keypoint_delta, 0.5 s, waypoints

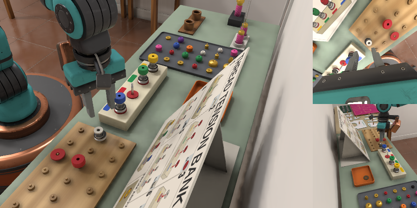R -112 437 461, 0 100 0, -83 0 -56, 39. Camera 536, 2 68 73, 100 -2 0

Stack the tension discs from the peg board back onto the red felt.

R492561485500500498499500500
